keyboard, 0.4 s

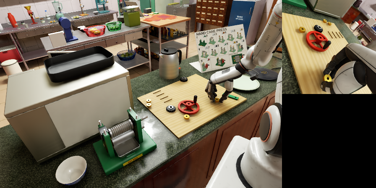R 372 589 766, -1 100 1, -92 -1 40, 17, tips 22 45 177, 30 83 178, 6 84 178, -17 78 173, -39 80 155. Base. Camera 626, -5 56 83, 100 9 0

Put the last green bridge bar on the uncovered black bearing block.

> f5 x15
